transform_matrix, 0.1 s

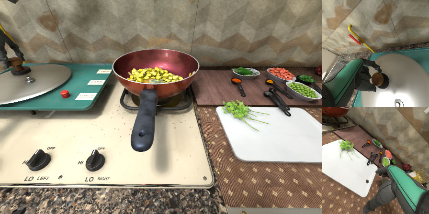R 390 -451 105, 0 0 -100, 100 0 0, 96, tips 15 -12 123, 21 106 124, 4 106 125, -13 107 122, -28 104 102. L 654 488 135, 0 1 -100, -77 -64 0, 13, tips -5 -28 124, 35 -67 125, 7 -44 75, -9 -41 67, -21 -40 60. Base. Head 0 24. Camera 217 0 305, 76 0 -65, 0 -100 0
right matrix: 0.001 1.000 0.001 0.390 1.000 -0.001 0.000 -0.451 0.000 0.001 -1.000 0.105; gripper: 0.096; thumb: 0.015 -0.012 0.123; index: 0.021 0.106 0.124; middle: 0.004 0.106 0.125; ring: -0.013 0.107 0.122; little: -0.028 0.104 0.102
left matrix: 0.639 -0.769 0.000 0.654 -0.769 -0.639 0.007 0.488 -0.005 -0.004 -1.000 0.135; gripper: 0.013; thumb: -0.005 -0.028 0.124; index: 0.035 -0.067 0.125; middle: 0.007 -0.044 0.075; ring: -0.009 -0.041 0.067; little: -0.021 -0.040 0.060
base: 0.000 0.000 0.000
head: 0.001 0.420

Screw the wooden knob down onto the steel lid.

right matrix: 0.001 1.000 0.000 0.390 1.000 -0.001 0.000 -0.451 0.000 0.000 -1.000 0.105
left matrix: 0.639 -0.770 0.000 0.654 -0.770 -0.638 0.006 0.488 -0.005 -0.004 -1.000 0.134; gripper: 0.022; thumb: 0.002 -0.020 0.124; index: 0.029 -0.075 0.125; middle: 0.007 -0.044 0.076; ring: -0.009 -0.041 0.066
